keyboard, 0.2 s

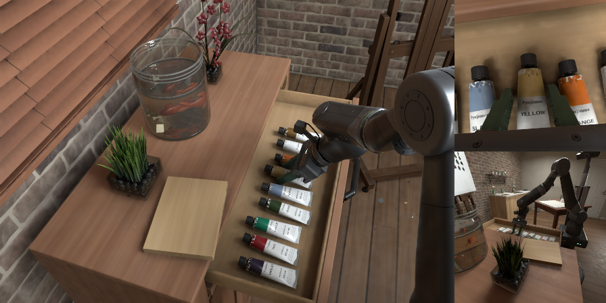R 114 754 645, -58 78 24, 38 0 93, 43. Camera 1634, -4 72 70, 100 5 0

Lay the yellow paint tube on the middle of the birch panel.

> a1 x4
